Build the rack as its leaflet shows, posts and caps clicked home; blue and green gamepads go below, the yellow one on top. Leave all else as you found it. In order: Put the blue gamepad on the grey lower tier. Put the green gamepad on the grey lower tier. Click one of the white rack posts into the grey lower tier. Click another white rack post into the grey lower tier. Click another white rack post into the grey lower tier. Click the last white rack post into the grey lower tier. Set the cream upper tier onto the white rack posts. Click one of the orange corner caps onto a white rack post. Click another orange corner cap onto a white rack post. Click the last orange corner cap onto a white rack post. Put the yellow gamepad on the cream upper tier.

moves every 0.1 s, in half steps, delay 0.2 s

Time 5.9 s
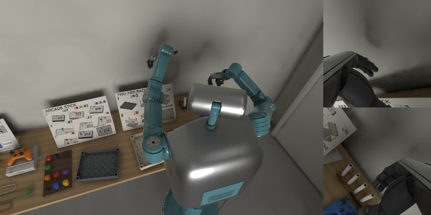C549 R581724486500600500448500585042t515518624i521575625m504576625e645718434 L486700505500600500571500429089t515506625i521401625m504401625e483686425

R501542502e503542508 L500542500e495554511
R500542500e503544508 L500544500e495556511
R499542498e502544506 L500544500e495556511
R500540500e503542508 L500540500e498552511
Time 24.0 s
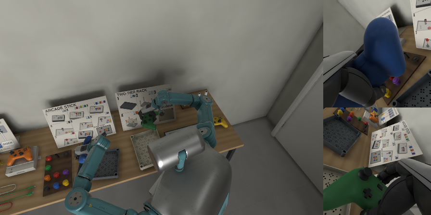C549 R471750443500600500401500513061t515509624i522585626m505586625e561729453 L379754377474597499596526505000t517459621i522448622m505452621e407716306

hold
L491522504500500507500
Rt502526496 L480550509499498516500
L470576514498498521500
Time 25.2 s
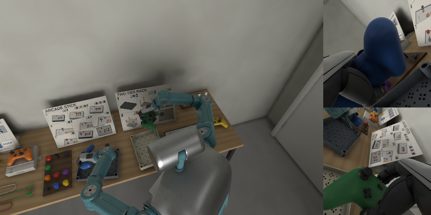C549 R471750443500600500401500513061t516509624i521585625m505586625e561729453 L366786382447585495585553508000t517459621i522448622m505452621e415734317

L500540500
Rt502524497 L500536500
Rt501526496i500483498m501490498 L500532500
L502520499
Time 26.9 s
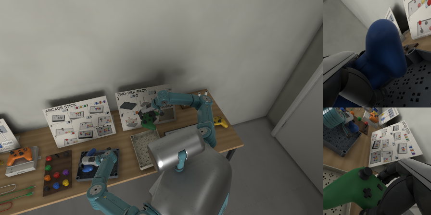C549 R471750443500600500401500513061t516509624i521584625m504585625e561729453 L366796383447585495584553508004t517464622i522443623m505447622e418740319

L501496502501500492500t499532498i499479500m499477501
L503500500502500489500t500536496i499486500m499471499
L506508501501500487500t501534494i500494501m500475498
L507514500500500486500t499527494i500497501m500491500
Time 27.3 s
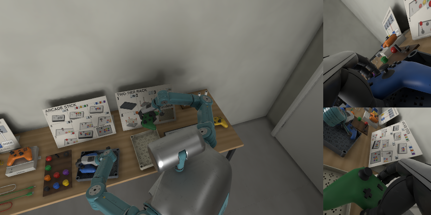C549 R471750443500600500401500513061t515509624i521584625m504585625e561729453 L366793383450586496586550508065t515493624i521409625m504416625e417739318

L509518499500502483500t499522494m500502501e493496497
L509518499499502481500t502517495e494492495
L510516500499502481500
L510512500499500481500t500507497
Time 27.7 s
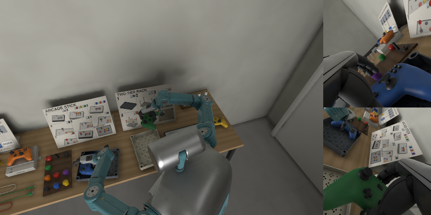C549 R471750443500600500401500513061t515509624i521584625m504585625e561729453 L367793383460591497591540509094t516513622i521405626m504403625e415736317

L507508500502500482500t500500499m500501500
L504502499503500483500t501496501
L504498499503500483500t501487505
L507498500502500482500t500484505
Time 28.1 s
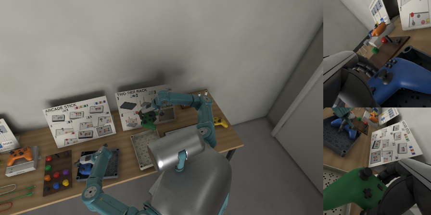C549 R471750443500600500401500513061t515509624i521584625m504585625e561729453 L369795383472596497596528509096t516521619i521405626m504404625e415736316

L507500500501500480500t500486504
L507502500501500480500m500504501
L507504500502500479500t499497501m500506501
L507506500502500479500t498498500m500508501
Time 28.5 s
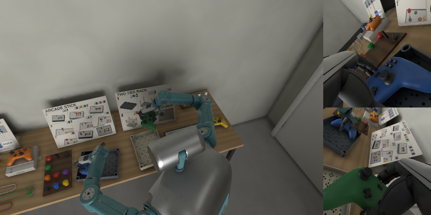C549 R471750443500600500401500513061t515509624i521584625m504585625e561729453 L370793383485599499599515509087t517504624i521404626m504400625e414734315

L508508501502500479500t498499500m500511501
L508512501501500484500m500513502
Lm500512501
L500500500500500497500m501500500
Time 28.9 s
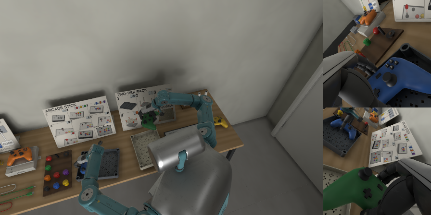C549 R471750443500600500401500513061t515509624i521584625m504585625e561729453 L372793383498600500600502509082t515502625i521404625m504404625e413734314

Lm500497500
Lm500497500
R500498500 L499498498m500498500
R496496498 L499494498
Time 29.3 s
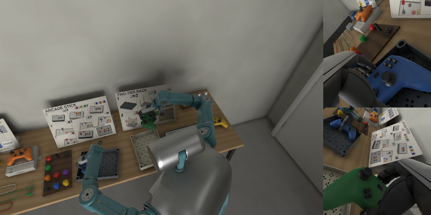C549 R471750443500600500401500513061t515509624i521584625m504585625e561729453 L372794383500600500600500509081t515502625i521405626m504407626e413734314

R478498483500498500500 L497476500
R460502467500496500500 L494454499
R438504451500494500500 L494428499e487460495
R423504439502494499500 L499410498e487450495
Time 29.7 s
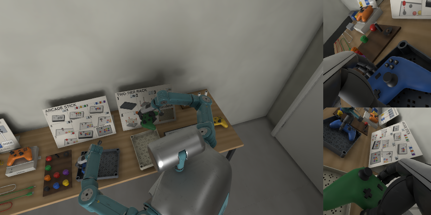C549 R469750442500600500401500512061t515509624i521584625m504585625e559729453 L372792383500600500600500509081t515502625i521405626m504405626e413733314

R417504434502494499500 L502394499e488446494
R416504432500494500500 L505390494499502498500e489448488
R416506432500494500500 L515404477499512498500e482456461
R416504432500492500500 L526424457500526500500
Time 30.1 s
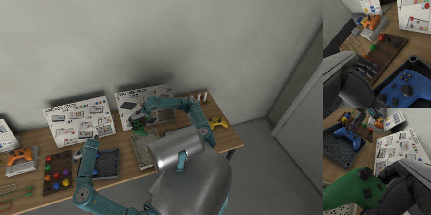C549 R454751430501600501400501508061t515509624i521584625m504585625e539733452 L371774383500600500600500509081t515502625i521405626m504405626e410723312

R416504432502492499500 L532450438500540500500
R416504432502494499500 L537472425499550498500
R417504434501494502500 L540482418499556498500
R417504434501492502500 L545486414500556497500
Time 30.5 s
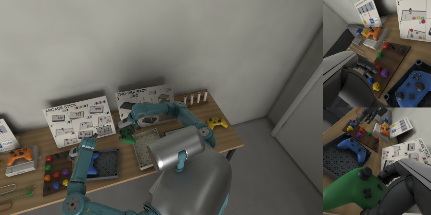C549 R436753416502600501400502503061t515509624i521584625m504585625e518734445 L376757375499600500600501491081t515502625i521405626m504405626e405716299

R417506434500492500500 L547488413500556497500e509494374
R417506434500494500500 L544488413499556498500e519492371
R418504436501494502500 L542488414499554498500e529494382
R423504439501494502500 L541488420500552497500e537494393
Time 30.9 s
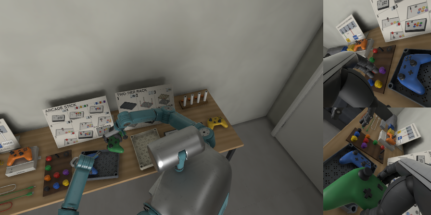C549 R418754401503600501400503498061t515509624i521584625m504585625e500732434 L385753357500600500588501453081t515502625i521405626m504405626e404716272

R439502452500494503500t502527496 L534490437500542497500
R457502467 L524494454499530498500
R478500486 L513498476499516498500
R492500496500500500500
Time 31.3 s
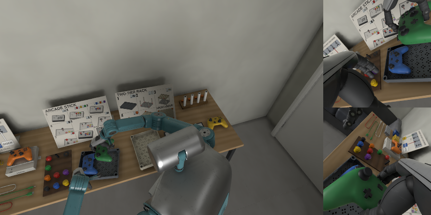C549 R401755388503600502400503493061t515509624i521584625m504585625e486727418 L394750339500600500564500423081t515502625i521405626m504405626e413714247

hold
hold
hold
hold
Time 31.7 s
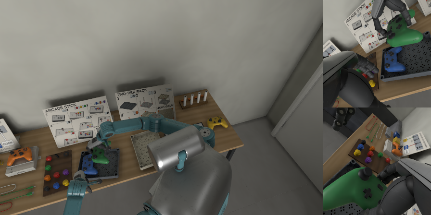C549 R399755387503600502400503493061t515509624i521584625m504585625e486727416 L395750338500600500560500420081t515502625i521405626m504405626e413714246

R501500502
hold
R501500502
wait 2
R500524500
R501552502501500502500
R502580503501502502500
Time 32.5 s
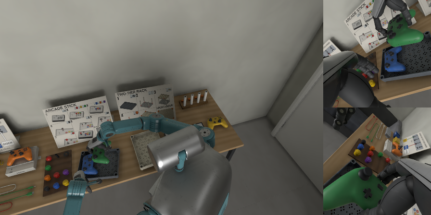C549 R400755387503600502400503493061t515509624i521584625m504585625e486727417 L395750338500600500560500420081t515502625i521405626m504405626e413714246

R502592503e515546504
R503588500501502502500e516540501
R502572499
R502558499
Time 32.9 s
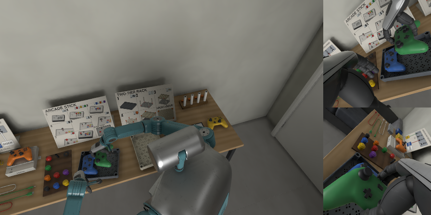C549 R400771387502600502400502494061t515509624i521584625m504585625e488736417 L395750338500600500560500420081t515502625i521405626m504405626e413715246

R500550500
R498546501
R500546500
R502542499
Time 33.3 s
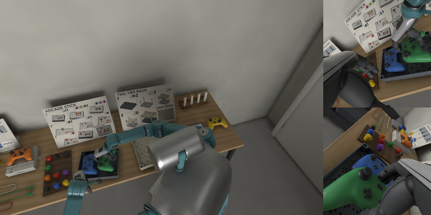C549 R400784388501600503400501494061t515509624i521585625m504585625e490742416 L395750338500600500560500420081t515502625i521405626m504405626e413714246

R502536499
R500520500
hold
R500502500
